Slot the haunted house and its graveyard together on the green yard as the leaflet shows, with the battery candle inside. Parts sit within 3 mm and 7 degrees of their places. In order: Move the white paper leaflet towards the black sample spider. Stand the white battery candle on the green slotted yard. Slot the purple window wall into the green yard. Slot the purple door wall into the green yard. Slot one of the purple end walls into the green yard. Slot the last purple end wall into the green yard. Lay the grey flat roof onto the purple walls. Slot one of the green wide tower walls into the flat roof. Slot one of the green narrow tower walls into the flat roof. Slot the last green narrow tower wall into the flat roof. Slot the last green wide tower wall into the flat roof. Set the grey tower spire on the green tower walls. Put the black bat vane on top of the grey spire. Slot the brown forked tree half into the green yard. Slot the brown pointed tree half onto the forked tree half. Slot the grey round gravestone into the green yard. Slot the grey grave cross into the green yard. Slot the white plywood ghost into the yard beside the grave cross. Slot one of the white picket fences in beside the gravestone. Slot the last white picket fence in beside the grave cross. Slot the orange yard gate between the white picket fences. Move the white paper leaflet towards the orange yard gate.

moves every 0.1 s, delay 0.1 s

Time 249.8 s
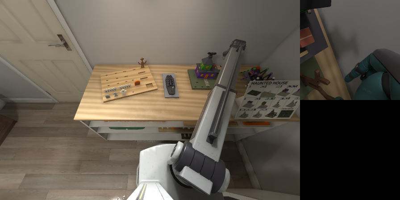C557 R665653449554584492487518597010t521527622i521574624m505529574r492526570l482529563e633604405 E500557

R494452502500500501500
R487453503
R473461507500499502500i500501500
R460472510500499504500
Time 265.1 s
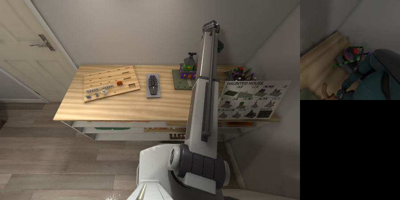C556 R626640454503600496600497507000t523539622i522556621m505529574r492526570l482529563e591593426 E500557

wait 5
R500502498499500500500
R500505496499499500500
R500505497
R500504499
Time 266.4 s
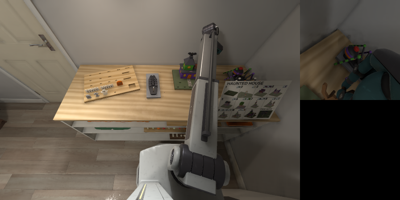C556 R626644453503600495600497508000t523539622i522556621m505529574r492526570l482529563e591597425 E500557

R500514501
R500514500
R500513500
R500510500
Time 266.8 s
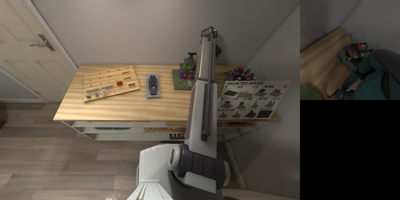C556 R626650453503600495600497508000t523539622i522556621m505529574r492526570l482529563e592602425 E500557

R500508500
R500507500
R500507501
R500506502
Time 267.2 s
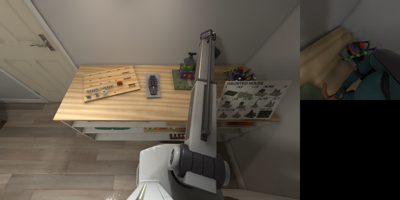C556 R626653453503600495600497508000t523539622i522556621m505529574r492526570l482529563e592604425 E500557

R500506502
R500506502
R500507502
R500508502
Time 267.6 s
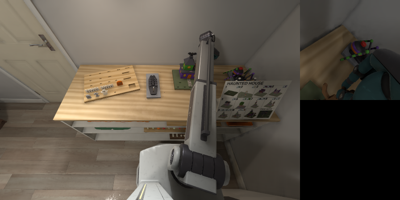C556 R626656453503600495600497508000t523539622i522556621m505529574r492526570l482529563e591607426 E500557

R500509501
R500509501
R501509500
R501509500
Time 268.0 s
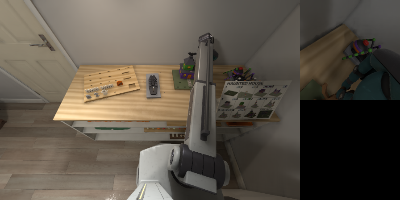C556 R626660454503600495600497508000t523539622i522556621m505529574r492526570l482529563e592610426 E500557

R500508500
R500506500
R500504500
hold
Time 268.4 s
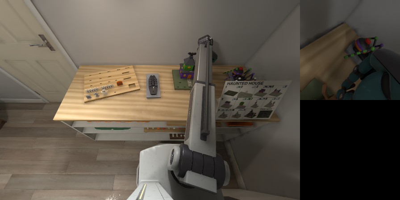C556 R626663454503600495600497508000t523539622i522556621m505529574r492526570l482529563e592613426 E500557

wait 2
R500500500
R500501500
hold
R500501501
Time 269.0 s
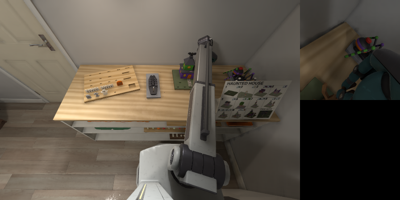C556 R626664454503600495600497508000t523539622i522556621m505529574r492526570l482529563e592613426 E500557

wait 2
R500500500t501492500i500506501
Rt502488499i499505500
Rt504488499
Rt500493500i500508501
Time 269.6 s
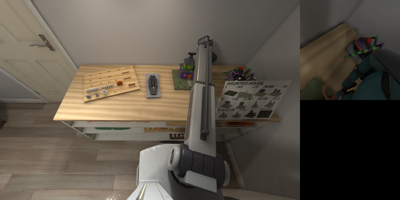C556 R626664454503600495600497508000t524532621i522560621m505529574r492526570l482529563e592613426 E500557

Rt497500501i500503501
Ri500499500
Rt497503501
Ri500498500
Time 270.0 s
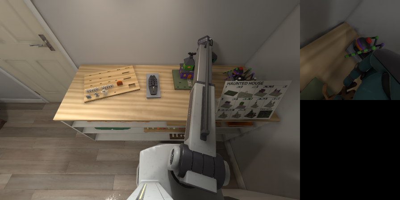C556 R626664454503600495600497508002t522529622i521563622m505529574r492526570l482529563e592613426 E500557

hold
hold
Ri500502500
Ri500502501
R500498500
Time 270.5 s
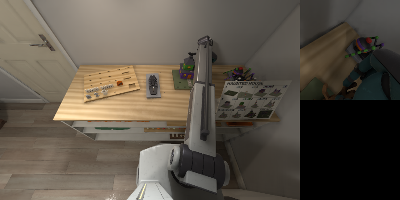C556 R626664454503600495600497508001t521530622i521564623m505529574r492526570l482529563e592613426 E500557

R500487500i500501500
R498475499500499500500
R490465494499498500500i500501500
R480464487499495500500i500502500
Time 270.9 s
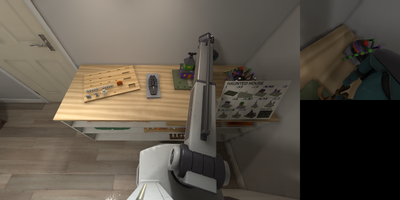C556 R624655453503600494599497510002t521530622i521565623m505529574r492526570l482529563e590605425 E500557

R467474479499493499500
R457489473499490500500
R452500471498489500500
R451505470498489500500
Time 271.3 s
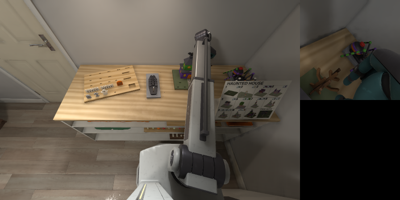C556 R609648443505600494597497523002t521530622i521566623m505529574r492526570l482529563e576600411 E500557

R449507469498489500500
R449507470498489500500
R449507470497489500500
R449507471497489500500
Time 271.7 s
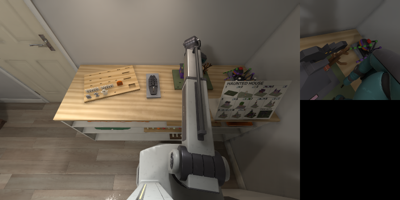C556 R587650430507599492592496538002t521530622i521566623m505529574r492526570l482529563e558602395 E500557

R449507472498488500500
R448507473498488500500
R448507474498489501500
R448506475498489501500
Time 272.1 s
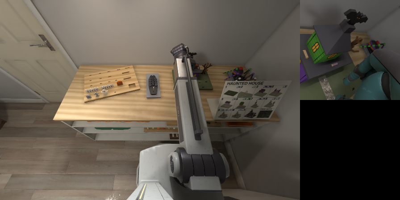C556 R566653418509599491585497553002t521530622i521566623m505529574r492526570l482529563e542605380 E500557

R447506476498489500500
R446507477498488500500
R446507478498488500500
R445507479498488500500
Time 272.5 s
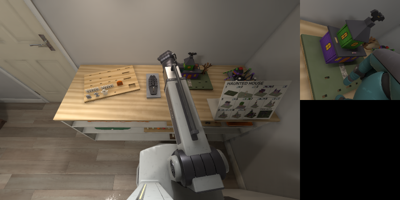C556 R544655408512599491575497566002t521530622i521566623m505529574r492526570l482529563e525607367 E500557

R445506480498489500500
R444507481498489500500
R444507482498488500500
R444507483498488500500
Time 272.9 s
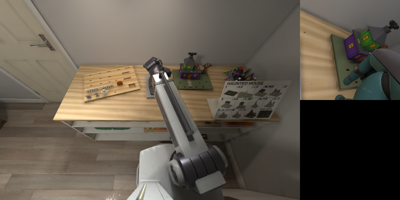C556 R521658399515599491563497578002t521530622i521566623m505529574r492526570l482529563e509609357 E500557

R443506484498488500500
R443506485498488499500
R442507486498488499500
R442507488498488500500
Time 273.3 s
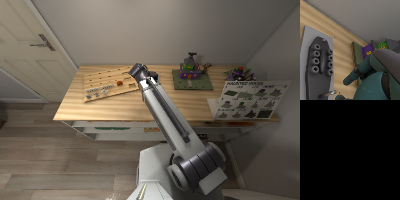C556 R498660392519598492548498587002t521530622i521566623m505529574r492526570l482529563e492611349 E500557

R442506489499489500500
R442506489499488500500
R441507490499488500500
R441506492499488500500
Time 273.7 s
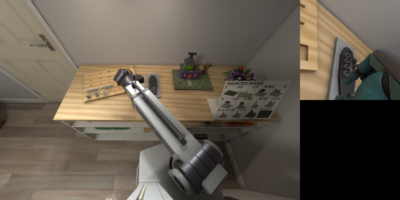C556 R474663387522597494533498594002t521530622i521566623m505529574r492526570l482529563e474613344 E500557

R441506493499488499500
R441506494499488499500
R441506495499489500500
R441506496499489500500
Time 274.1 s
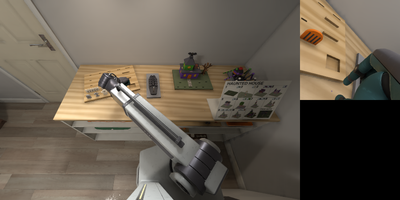C557 R447672380524597497517498599002t521530622i521566623m505529574r492526570l482529563e453622338 E500557

R441506496499488499500
R441506497499488499500
R441506499499489500500
R441506500499489500500
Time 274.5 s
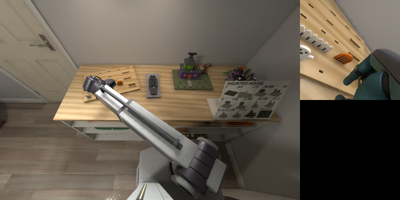C557 R422675379527596500501500600002t521530622i521566623m505529574r492526570l482529563e433624337 E500557

R441505501500489499500
R441505501500488499500
R442505501500488500500
R443506502500489500500
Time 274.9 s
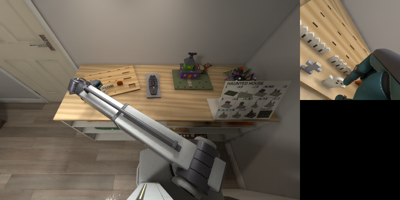C557 R398677378529596504485500599002t521530622i521566623m505529574r492526570l482529563e413626337 E500557

R444505501500489499500
R449506502500490499500
R464509501500493500500
R479512502500496501500
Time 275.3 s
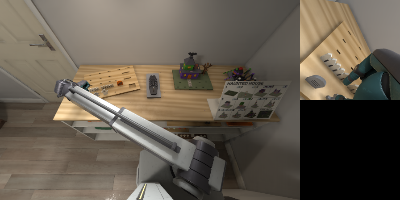C557 R378680378530595508472501596002t521530622i521566623m505529574r492526570l482529563e397628338 E500557

R491512502500498501500
R497509502
hold
R501501501
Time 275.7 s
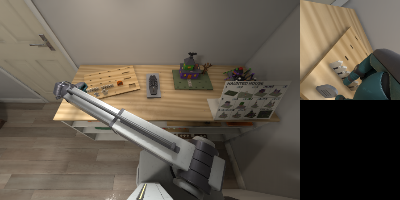C557 R375684378529595509470500595002t521530622i521566623m505529574r492526570l482529563e395632338 E500557

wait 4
R502500501
hold
hold
hold
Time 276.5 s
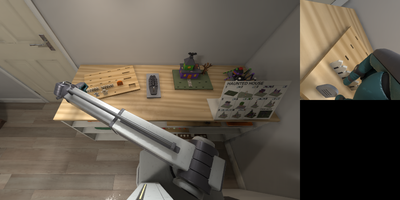C557 R375684379529595509470500595002t521530622i521566623m505529574r492526570l482529563e395632338 E500557

R500507502
R500515502500499500500
R500518502
R500514501
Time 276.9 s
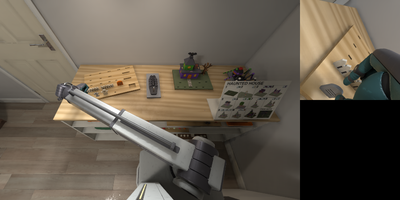C557 R375689379529595509469500595002t521530622i521566623m505529574r492526570l482529563e395636338 E500557

R501508501
hold
hold
hold
Rt500509500i500490498
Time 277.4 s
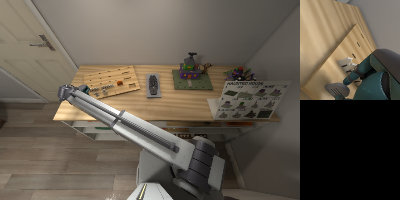C557 R375691379529595509469500595002t521530622i521566623m505529574r492526570l482529563e395638338 E500557

Ri500489498
Ri500489497
Ri499493498
Ri499492497
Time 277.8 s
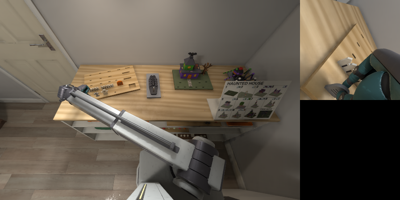C557 R375691379529595509469500595000t521537623i521556621m505529574r492526570l482529563e395638338 E500557

Rt499505499
Rt499507498i499493498
Rt499510497i500495499
Rt500511496i500495499
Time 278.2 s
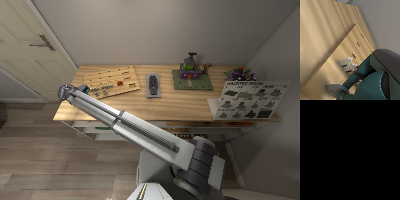C557 R375691379529595509469500595000t520538623i521555621m505529574r492526570l482529563e395638338 E500557

Rt502512495i500491497
hold
hold
R501496501
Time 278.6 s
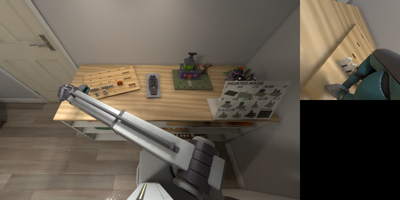C557 R375691379529595509469500595000t521538623i521554621m505529574r492526570l482529563e395638338 E500557

R501490501
R501481500
R501472500
R503462502
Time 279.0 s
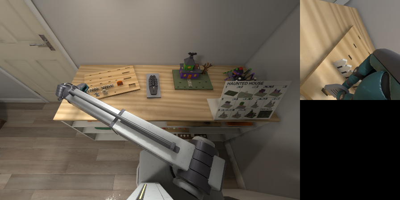C557 R375684379529595509469500595000t521538623i521554621m505529574r492526570l482529563e395632338 E500557

R508457503
R519458507500501500500
R531465511
R544478516500502500500
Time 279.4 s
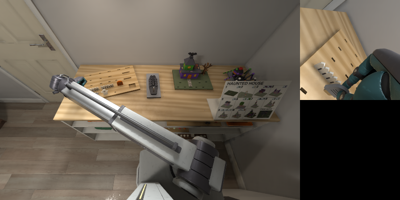C557 R382668381529595509470500595000t521538623i521554621m505529574r492526570l482529563e402618340 E500557

R551490518500502500500
R555499519500502499500
R555502518500502499500
R556503518500502499500
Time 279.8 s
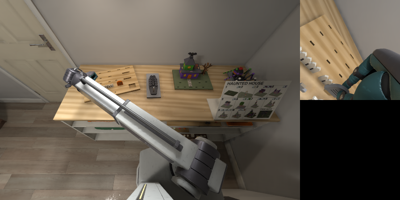C557 R404666388529595508472500596000t521538623i521554621m505529574r492526570l482529563e421616345 E500557

R555503518500502500500
R556503518499502500500
R557503517499502499500
R557503516500502499500
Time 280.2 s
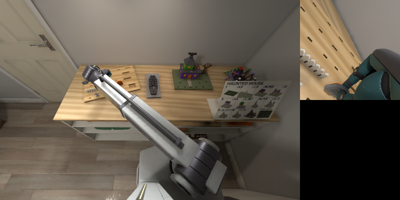C557 R426667395530595507475501597000t521538623i521554621m505529574r492526570l482529563e441617350 E500557

R556503516500503499500
R556503516
R557503515500502500500
R557503514500502500500
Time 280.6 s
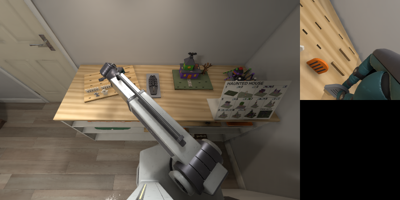C557 R449668401530595506478501597000t521538623i521554621m505529574r492526570l482529563e461618354 E500557

R557503514500502499500
R557503513500502499500
R557503512500502500500
R557503512500503500500
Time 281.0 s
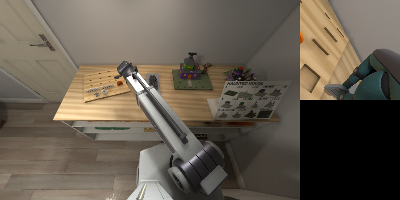C557 R473669407530595505480501598000t521538623i521554621m505529574r492526570l482529563e481620357 E500557

R557503512
R557503512500502499500
R557503511500502499500
R558503511500502499500
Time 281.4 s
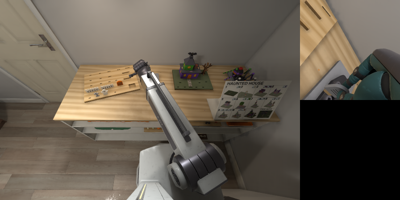C556 R499664415530595504483502599000t521538623i521554621m505529574r492526570l482529563e502614364 E500557

R558503510500502500500
R557503509500502500500
R558503509500502499500
R558503509500502499500
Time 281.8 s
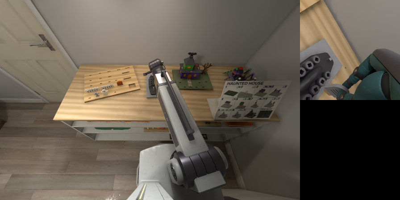C556 R523665419530595502486502599000t521538623i521554621m505529574r492526570l482529563e521615367 E500557

R558503508500503499500
R558503507
R557503507500502500500
R558503506500502500500
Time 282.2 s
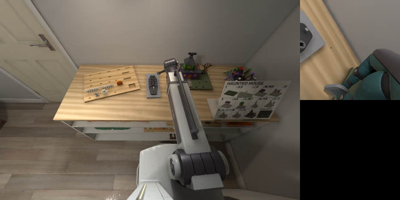C556 R546666421530595501489502599000t521538623i521554621m505529574r492526570l482529563e540616369 E500557

R557504506500502499500
R551511505500502499500
R541517505
R526521504
